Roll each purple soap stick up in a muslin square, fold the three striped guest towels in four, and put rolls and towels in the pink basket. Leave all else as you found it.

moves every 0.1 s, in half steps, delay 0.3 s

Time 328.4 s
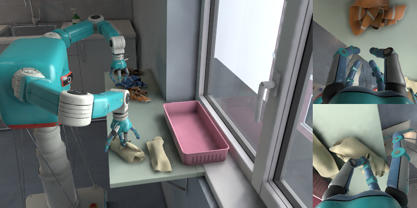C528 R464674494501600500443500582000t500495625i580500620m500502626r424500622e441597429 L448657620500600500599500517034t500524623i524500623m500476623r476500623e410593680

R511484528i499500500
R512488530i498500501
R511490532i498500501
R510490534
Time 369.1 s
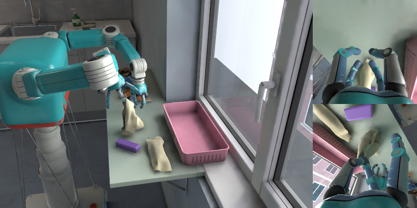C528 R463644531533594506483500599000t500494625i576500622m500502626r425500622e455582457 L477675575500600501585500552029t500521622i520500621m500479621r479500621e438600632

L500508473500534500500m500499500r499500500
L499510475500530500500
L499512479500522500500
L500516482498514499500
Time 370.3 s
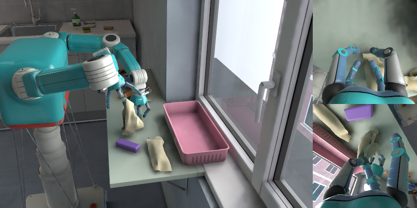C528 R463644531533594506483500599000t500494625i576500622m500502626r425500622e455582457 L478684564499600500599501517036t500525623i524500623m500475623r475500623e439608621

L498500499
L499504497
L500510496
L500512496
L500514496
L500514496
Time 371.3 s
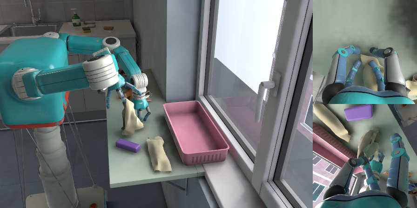C528 R463644531533594506483500599000t500494625i576500622m500502626r425500622e455582457 L478688562499600500599501517036t500525623i524500623m500475623r475500623e439611619

hold
L497500501
Lr498500501
Lt500496500i496500500m500504500r502500501
Lt500495500m500505500r503500501
L498500499i496500500m500505500r504500501
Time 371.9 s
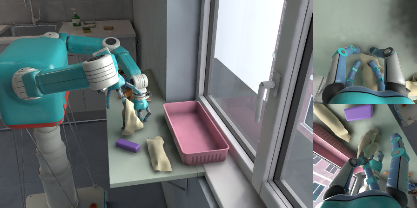C528 R463644531533594506483500599000t500494625i576500622m500502626r425500622e455582457 L478689562500600500599500517036t500524623i524500623m500475623r477500622e439612618

Lt500495500i495500500m500505500r504500500
Lt500495500m500505500r504500500
Lt500495500i495500500m500505500r504500500
Lt500495500i495500500m500506500r504500501
Lt500495500i495500500m500506500r504500501
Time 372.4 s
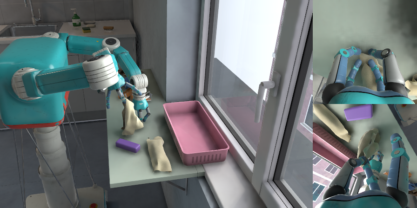C528 R463644531533594506483500599000t500494625i576500622m500502626r425500622e455582457 L478689562500600499599500517024t500518623i520500623m500481623r481500623e439612618

Lt500495500i495500500m500506499r504500500
Lt500495500i495500500m500507499r505500500
Lt500495500i495500500m500507499r505500500
Lt500495500i495500500
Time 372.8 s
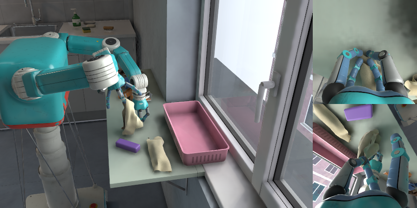C528 R463644531534594506483500599000t500494625i576500622m500502626r425500622e455582457 L478689562500600499599501517013t500512623i515500623m500486624r485500623e439612618

Lt500495500i494500500m500506500r504500501
Lt500494499i494500499m500507499r505500500
Lt500498499i493500499m500508500r506500500
Li490500501m500503498r508500499
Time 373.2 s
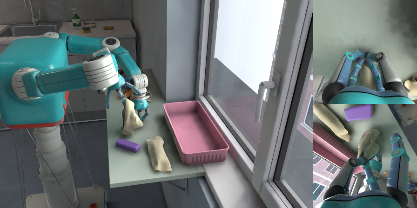C528 R463644531534594506483500599000t500494625i576500622m500502626r425500622e455582457 L478688562500600499599500517005t500508624i510500624m500490624r489500623e439612618

Li490500500r503500499
Lt500495498i490500498m500507497r505500497
Lt500487494i483500487m500519491r517500490
Lt500480487i473500476m500530481r528500480
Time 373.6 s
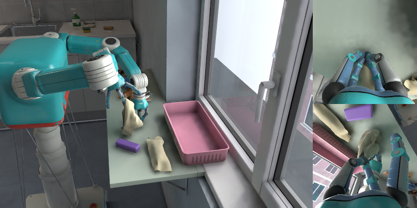C528 R463644531534594506483500599000t500494625i576500622m500502626r425500622e455582457 L478688562500600500599500517004t500509625i507500627m500492625r491500625e439611618

Lt500476482i467500466m500537471r535500471
Li467500468
Li467500470m500536472r534500472
hold
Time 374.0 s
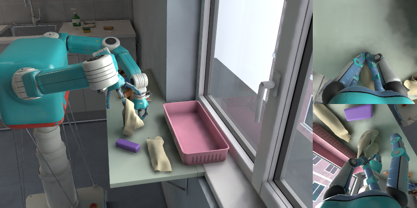C528 R463644531534594506483500599000t500494625i576500622m500502626r425500622e455582457 L478688562500600500598500517000t500506624i504500626m500494625r491500625e439611618

L496504498
hold
hold
hold
L497504496
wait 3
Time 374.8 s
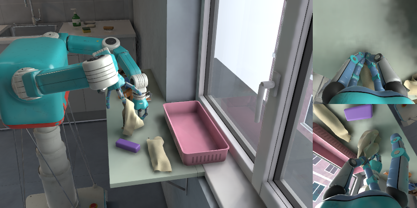C528 R463644531534594506483500599000t500494625i576500622m500502626r425500622e455582457 L478688562500600500598500517000t500506623i505500625m500494625r491500624e439611618

hold
L496496504
L494486508
L492474512m500536471
L491462513
L490460515
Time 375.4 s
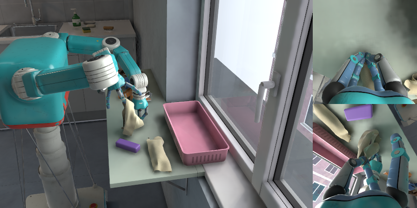C528 R463645531533594506483500599000t500494625i576500622m500502626r425500622e455582457 L478687563499600500599501517000t500506623i505500625m500494625r491500625e439611619

L491462518
L490464520
L489464521
L489466521
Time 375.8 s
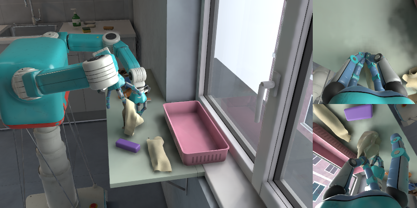C528 R463644531533594506483500599000t500494625i576500622m500502626r425500622e455582457 L476679566500600500599500517000t500506623i505500625m500494625r491500625e439605624

L488466523
L487466522502500501500
L487468522
L488468523
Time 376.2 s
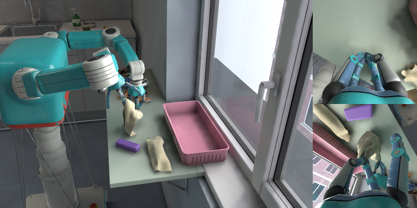C528 R463644531533594506483500599000t500494625i576500622m500502626r425500622e455582457 L474672571500600500599500517000t500506623i505500625m500494625r491500625e438600631

L488466523
L488466523
L488468523
L491474518
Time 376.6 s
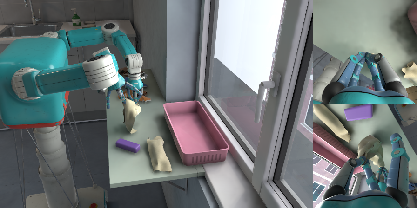C528 R463644531533594506483500599000t500494625i576500622m500502626r425500622e455582457 L472665576500600500599500517000t500506623i505500625m500494625r491500625e437595637

L492482512
L496490504
hold
hold
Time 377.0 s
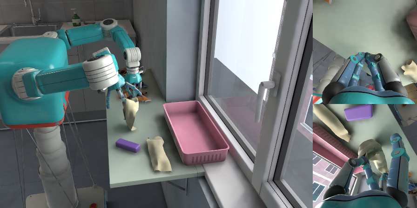C528 R463644531533594506483500599000t500494625i576500622m500502626r425500622e455582457 L470660580500600500599500517000t500506623i505500625m500494625r491500625e435591641

hold
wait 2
R499490502 L496486504499500497500
R503482504 L493474510501500494500
R504474506 L490462515502500492500
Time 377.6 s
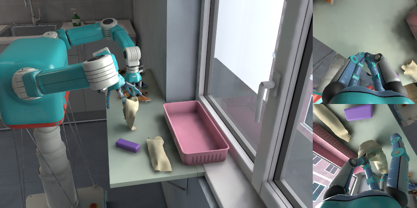C528 R463644531533594506483500599000t500494625i576500622m500502626r425500622e455582457 L470660580499600500599501517000t500506623i505500625m500494625r491500625e435591641

R505468507 L489454517502500492500
R506466510 L488452519503500490500e482462522
R508466511 L490452520501500489500e480460521
R507466508 L490452520501500489500e480466521
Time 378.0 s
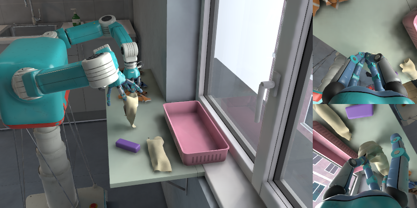C528 R464641532534594506483500599000t500494625i576500622m500502626r425500622e455580458 L469654583504600501598496517000t500506623i505500625m500494625r491500625e434588644

R507468508 L488450519503500490500
R509468509 L488452519503500490500
R507470508 L488454519503500490500
R509470509 L489452521503500490500
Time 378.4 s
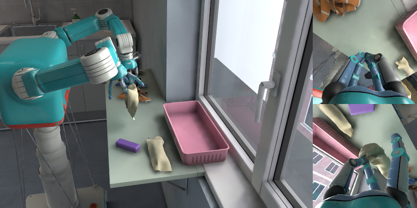C528 R466633534533594506483500599000t500494625i576500622m500502626r425500622e454576459 L467642588513599502598487517000t500506623i505500625m500494625r491500625e428578650

R509470509 L488452523501500489500
R509472509m500462470 L487454522502500487500
R509472509 L487456522504500488500
R509472509 L487454522504502488500
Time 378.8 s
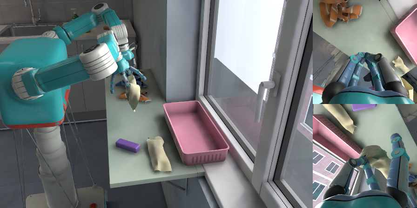C528 R469627536533594506483500599000t500494625i576500622m500502626r425500622e454574461 L465632592521598504596478517000t500505623i505500625m500494625r491500625e423572655

R508474506 L488456521502500487500
R506478505 L491464518501500489500
R504484504 L494476513501500494500
L496488504
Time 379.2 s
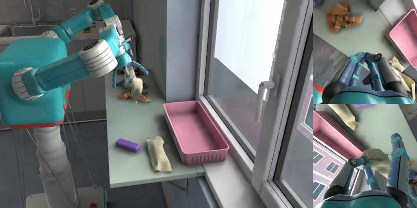C528 R471621538533594506483500599000t500494625i576500622m500502626r425500622e454572463 L462623597531595505594469516000t500505623i505500625m500494625r491500625e417567660

R500496500 L497494501
hold
hold
hold
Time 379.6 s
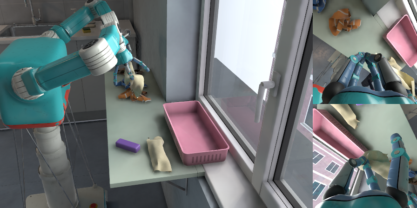C528 R472620539533594506483500599000t500494625i576500622m500502626r425500622e454571463 L462620599533594506593466516000t500505623i505500625m500494625r491500625e415566662

hold
hold
hold
hold
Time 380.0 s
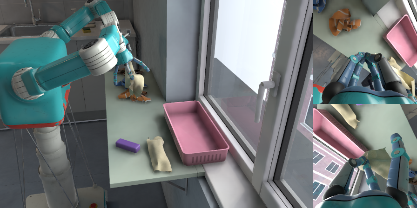C528 R472619539533594506483500599000t500494625i576500622m500502626r425500622e453571463 L462620599533594506593466516000t500505623i505500625m500494625r491500625e415566662

hold
hold
hold
hold
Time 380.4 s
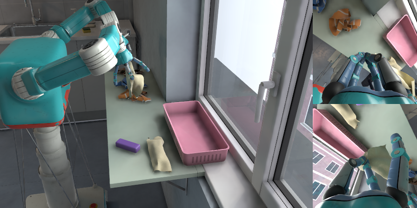C528 R472619539533594506483500599000t500494625i576500622m500502626r425500622e453571463 L462620599533594506593466516000t500505623i505500625m500494625r491500625e415566662

hold
hold
R508500502 L508500502
R519504503 L522504504
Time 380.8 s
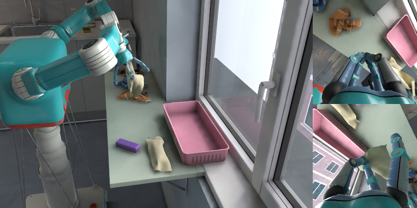C528 R472619539533594506483500599000t500494625i576500622m500502626r425500622e453571463 L462620599533594506593466516000t500505623i505500625m500494625r491500625e415566662

R531508504 L535508506
R540510504 L541510507
R544510506 L546510507
R541510507e506508510 L546510507
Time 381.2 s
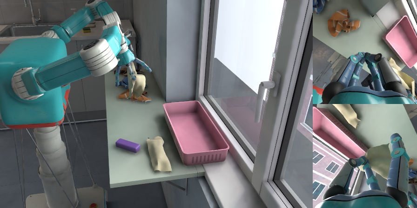C528 R475620539533594506483500599000t500494625i576500622m500502626r425500622e454572464 L465621600533594506593466516000t500505623i505500625m500494625r491500625e416567662

R538512505e505506512 L541512507
R533514505 L533514505
R525520504 L525518504
R517524502 L519524503
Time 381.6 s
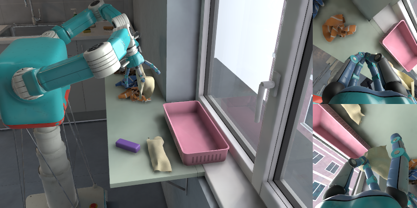C528 R486624541533594506483500599000t500494625i576500622m500502626r425500622e456575466 L477624602533594506593467516000t500505623i505500625m500494625r491500625e420571659

R510526503 L510528503
R504526502 L502528501499500497500e504508500
R496526500 L496526500
R488526496 L488524496
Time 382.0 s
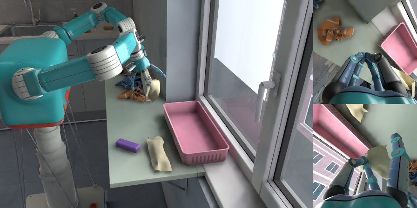C528 R491630541533594506483500599000t500494625i576500622m500502626r425500622e458579467 L481630602533594506593467516000t500505623i505500625m500494625r491500625e423574658

R480526495 L479526496500500500500
R475524496 L473524496
R469524496 L470522496
R468522493 L469524496
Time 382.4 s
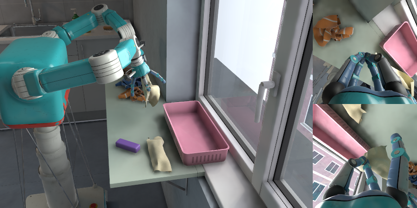C528 R489635541534594506483500599000t500494625i576500622m500502626r425500622e458581467 L480636602534594506593466516000t500505623i505500625m500494625r491500625e423575659

R468522493 L467524495
R469524496 L467524495
R467526495 L467526495
R465528494 L465526494
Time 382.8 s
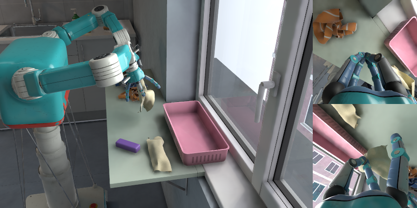C528 R482642540534594506483500599000t500494625i576500622m500502626r425500622e459584465 L473642601534594506593466516000t500505623i505500625m500494625r491500625e422578661

R463530493 L462528495
R463530493 L462530495
R463530493 L462532495
R463532493e503512504 L463532493501500503500
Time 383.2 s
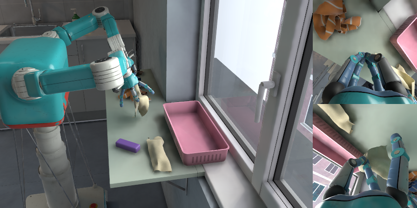C528 R475649539534594506483500599000t500494625i576500622m500502626r425500622e459587464 L466649600534594506593466516000t500505623i505500625m500494625r491500625e423580662

R462532495e504510504 L463530493e506512496
R464530496 L462530495500500500500e505510498
R465530494 L462530495e507514495
R463530493 L462530495e508520497
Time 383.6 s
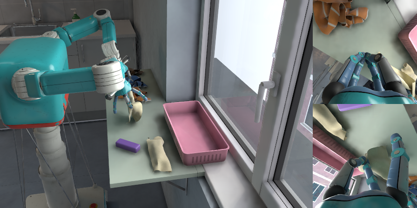C528 R467656538534594506483500599000t500494625i576500622m500502626r425500622e460589465 L458657598533594506593467516000t500505623i505500625m500494625r491500625e424583662

R463532493 L464532496e509522496
R463532493 L465530494e510518494
R463530493 L463530493
R463530493 L462530495
